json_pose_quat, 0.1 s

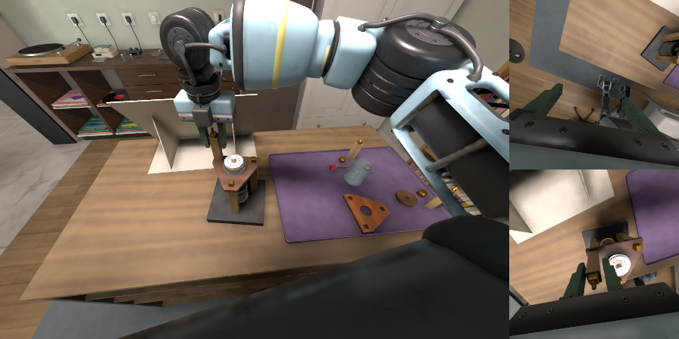R 537 -10 223, 0 0 -100, -32 -95 0, 30. L 330 300 383, 0 0 -100, 0 -100 0, 110. Base. Camera 198 -20 502, 62 -17 -76, -26 -97 0
{"right": {"position": [0.537, -0.010, 0.223], "rotation": [0.001, 0.987, -0.164, 0.000], "gripper": 0.030}, "left": {"position": [0.330, 0.300, 0.383], "rotation": [0.000, -1.000, 0.000, -0.001], "gripper": 0.110}, "base": [0.000, 0.000, 0.000]}

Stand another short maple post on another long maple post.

{"right": {"position": [0.537, -0.010, 0.255], "rotation": [0.001, 0.987, -0.163, 0.000]}, "left": {"position": [0.329, 0.300, 0.383]}}
